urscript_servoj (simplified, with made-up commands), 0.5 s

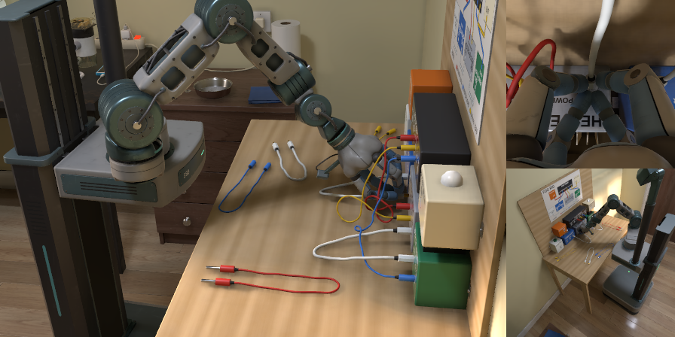R joints 66 -101 43 106 22 -9 -19, 638 59 832, 70 5 -71, 44 75 49, 8, tips 0 -16 155, 21 0 157, 0 11 153, -9 0 153. Torso joints 559. Base. Camera 676 -1212 1551, -24 85 -47, 97 25 -5
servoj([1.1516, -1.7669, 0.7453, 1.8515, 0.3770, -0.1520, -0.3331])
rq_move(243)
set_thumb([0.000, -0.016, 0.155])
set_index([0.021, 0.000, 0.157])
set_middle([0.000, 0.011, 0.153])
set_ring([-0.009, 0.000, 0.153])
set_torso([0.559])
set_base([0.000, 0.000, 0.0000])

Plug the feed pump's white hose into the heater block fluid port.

servoj([1.1243, -1.7235, 0.7646, 1.8077, 0.3654, -0.1349, -0.3548])
rq_move(255)
set_thumb([0.000, -0.001, 0.147])
set_index([-0.006, 0.000, 0.141])
set_middle([0.000, -0.006, 0.142])
set_ring([0.007, 0.000, 0.142])
set_base([0.000, 0.000, 0.0001])
